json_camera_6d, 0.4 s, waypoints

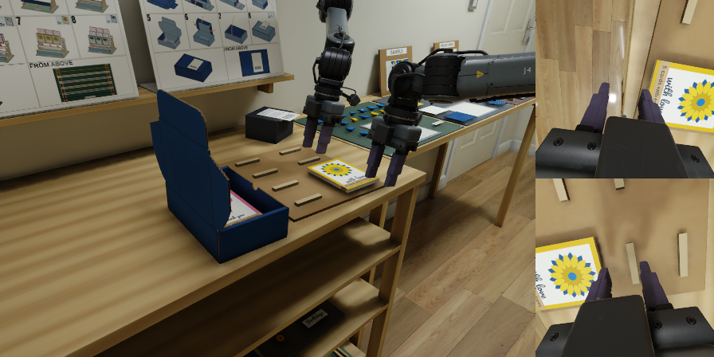R 122 -85 1008, -20 93 32, -59 -37 72, 42. L 248 -4 850, -20 93 32, -58 -37 72, 42. Base. Camera 423, 3 -90 -44
{"right": {"position": [0.122, -0.085, 1.008], "rotation": [-0.784, 0.045, -0.620, -0.589, -0.371, 0.718], "gripper": 0.042}, "left": {"position": [0.248, -0.004, 0.850], "rotation": [-0.789, 0.042, -0.613, -0.582, -0.371, 0.724], "gripper": 0.042}, "base": [0.000, 0.000, 0.000]}

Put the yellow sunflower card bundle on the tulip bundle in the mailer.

{"right": {"position": [0.121, -0.080, 1.009], "rotation": [-0.783, 0.047, -0.620, -0.590, -0.369, 0.718], "gripper": 0.042}, "left": {"position": [0.247, 0.001, 0.852], "rotation": [-0.790, 0.045, -0.611, -0.580, -0.373, 0.724], "gripper": 0.042}, "base": [0.000, 0.000, 0.000]}
